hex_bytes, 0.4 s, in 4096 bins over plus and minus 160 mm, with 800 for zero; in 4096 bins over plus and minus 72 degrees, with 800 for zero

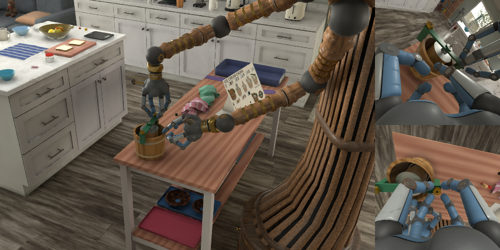R -129 886 1649, 0 100 0, 87 0 49, 32, tips 0 -26 178, 26 0 179, 0 25 179, -25 0 179. L -79 927 1546, -92 31 24, -30 -95 8, 15, tips 0 0 179, 34 0 132, 0 -34 132, -34 0 132. Base. Camera 1714, 1 50 87, 100 -2 0

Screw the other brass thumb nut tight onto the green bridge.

7FD7FB7FF8007FF7EFD9D80081C8007CE8008008007D58008387FE7FE800800800800800800F09800800800800800800800800800800800800800800800
